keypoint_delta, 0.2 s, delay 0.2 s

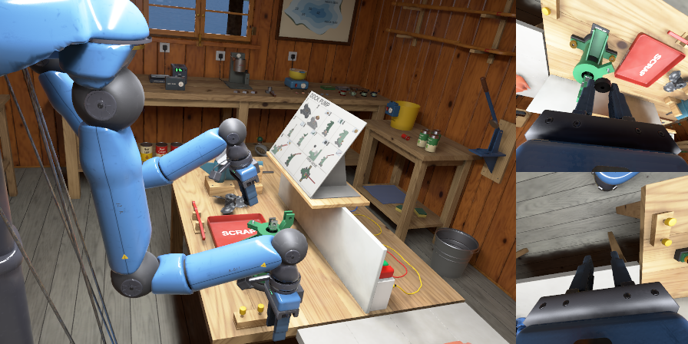R 116 689 697, 0 100 0, -30 0 96, 34. L 36 550 1057, 30 94 16, -46 0 89, 28. Base. Camera 1623, 4 40 91, 99 -11 0

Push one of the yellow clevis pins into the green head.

R493503513 L506511508511499477487499526 B501499500
